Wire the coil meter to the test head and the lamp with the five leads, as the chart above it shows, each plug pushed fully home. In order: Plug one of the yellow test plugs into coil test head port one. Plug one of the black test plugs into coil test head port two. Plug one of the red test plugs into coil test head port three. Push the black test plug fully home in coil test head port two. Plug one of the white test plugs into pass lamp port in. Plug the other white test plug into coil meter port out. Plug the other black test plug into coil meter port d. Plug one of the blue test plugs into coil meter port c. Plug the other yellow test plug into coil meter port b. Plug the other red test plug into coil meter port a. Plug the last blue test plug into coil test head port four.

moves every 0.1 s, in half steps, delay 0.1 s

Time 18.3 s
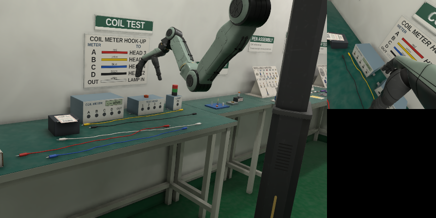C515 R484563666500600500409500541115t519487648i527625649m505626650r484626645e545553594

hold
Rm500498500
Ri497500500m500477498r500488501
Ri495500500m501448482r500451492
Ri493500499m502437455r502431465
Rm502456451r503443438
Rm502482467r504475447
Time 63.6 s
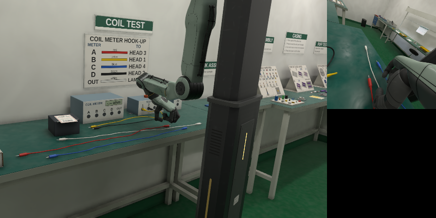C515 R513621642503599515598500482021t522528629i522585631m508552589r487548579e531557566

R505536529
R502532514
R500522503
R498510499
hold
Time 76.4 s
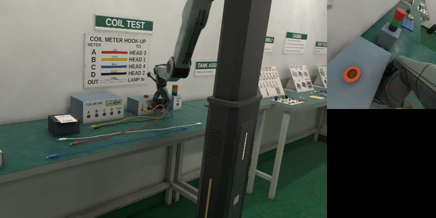C515 R497621711461592488571538560000t521546628i524569631m508554576r487551567e521542613

hold
hold
hold
R498498499
R495498503t501512494i502487493
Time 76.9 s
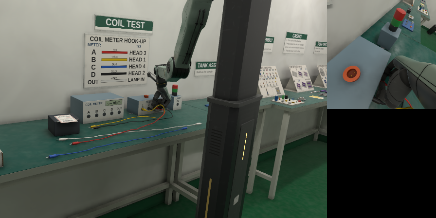C515 R498621711462592488571537560000t522546628i525569631m508554576r487551567e521542613

Rt501504498i501495498
R499498502t501500500i501500500
R500500500t501499500i500501500
R501498498t501500500i500500499
R508480493
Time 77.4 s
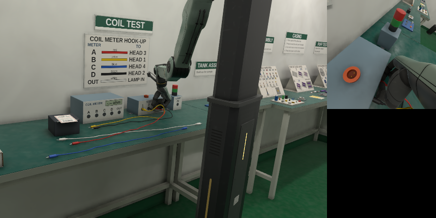C515 R498621711462592488571538560000t521545628i525571631m508554576r487551567e521542614

R513462484503500497500t500498500i500501500
R505458465509498489500t500496500i500503500
R493466445514498483500t500495500m500499506r500498505
R481488441516498480500m500498509r500499506
R475514451515496481500m500498509r500500508
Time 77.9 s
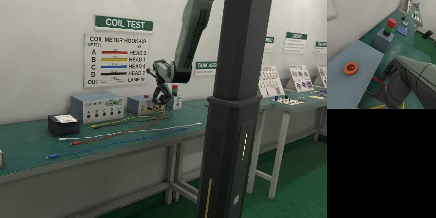C515 R499612704468595494573529562003t522541628i524574631m508554577r487551568e522548603

R476532476509498489500m500500507r500499507
R481540498t500499501m500501505
R488536506r500499503
R493524502
R498510499
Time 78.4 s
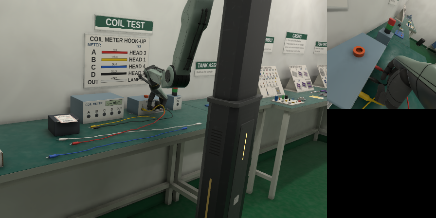C515 R494620699477597500574517565005t522539629i524574631m508553589r487549578e520550596

R500504497i499500500
hold
Rt501501500i500498500r500500501
Rt501505500i501495500
R500500500t500505500
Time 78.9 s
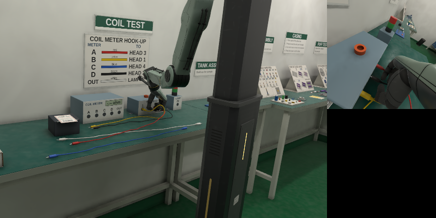C515 R494621699477597501574517565005t522539629i524574631m508553589r487549579e520550596

Ri501495500
Rt499503500i500495500
Rt500503500i500495500
Rt500504500i500495500
Rt500500499i500499499
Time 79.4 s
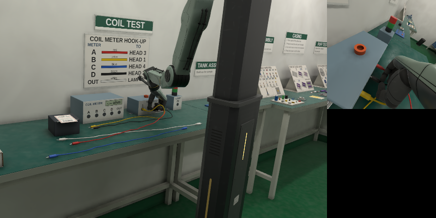C515 R494621699477597500574517565000t522545629i525566631m508553589r487549580e520550596

Rt501504497i501495497m499500499r500500499
Rt501505497m500499498r500500497
Rm500500497
Ri501495498m500500497r500500497
Rt501505498r500500498
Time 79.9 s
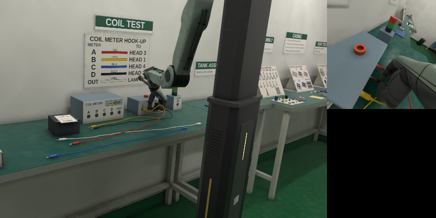C515 R494621699477597501574517565000t522546629i525565631m508552587r487549577e520550596

Rt501506497i501494497m500500497r500500497
Rt501507497i501493497m500500496r500500497
R495498503i501493496r500500497
R489498507t501508496m500500496r500501497
R488498508i502492495m500500496r500501497
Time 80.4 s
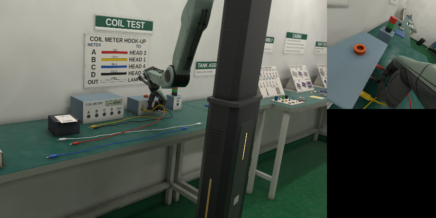C515 R493621699477597500574517565000t522546629i525564631m508553582r487549573e519550596

R487496510t503509496i502491495
R486496512t503509495i502490494r500501499
R484494513t503510495
R482494513i502489493m500500501
R482496516t503511494
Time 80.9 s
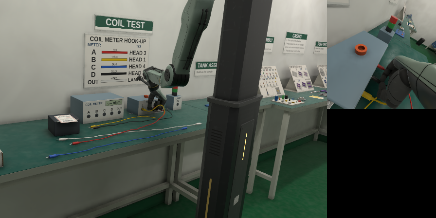C515 R493621699477597500575518564000t520547629i525565631m508553578r487551570e519550597

R482498519i503488493
R484498520t504512493i503487492
R480494522
hold
R485494516t504513493i503486492m500500499
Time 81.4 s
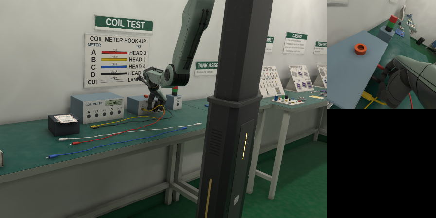C515 R493622699477597500575518564000t520547628i525565631m508553579r487551570e518549598

R493496512t504514492i503485491
R495496509
R495496506t505515492i504484490m500501499r500500499
R495498506t504516491i503484489
R495498506
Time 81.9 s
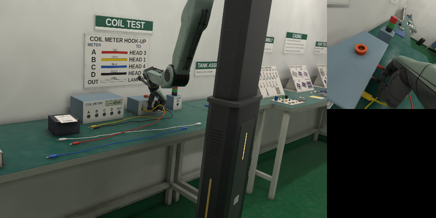C515 R493621699477597500574518565000t520547629i525564631m508553578r487551570e519550597

Rt505517490i504483489m500500499r500501499
hold
hold
R497498503501498498500t505516491i504484490
R498498499503498497500t504508495i502492494m500500502r500498504
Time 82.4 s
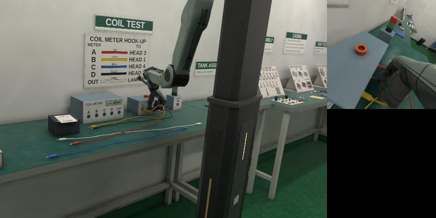C515 R493621699477597500574518565000t520547629i525564631m508554577r487552568e519550597

R500500497505500494500t503498499i500503498m500499509r500497508
R500502497507500495500t502494500i499508499m500499511r500499508
R498502499505500497500t502493501i499508500r500499507
R500502500504500495500t500495501m500499504
R500502500i500501500m500500502
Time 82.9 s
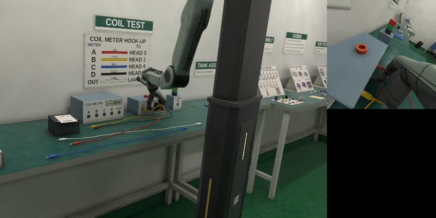C515 R493622699480598504574512566001t522542628i524571630m508552587r487549578e519550595

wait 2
Rt500501500
hold
R500502500
R500504500t500502500i500499500
Rt500505500i500495500
